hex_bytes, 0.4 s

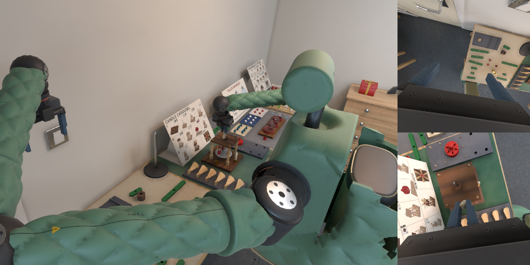R 196 801 1411, 21 93 31, 83 0 -56, 12. L -434 476 731, 0 100 0, 52 0 86, 110. Base. Camera 1051, 3 50 86, 100 -6 0

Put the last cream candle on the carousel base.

68E7938AF8337FF77EFF37FF7FC801800800800000800800800
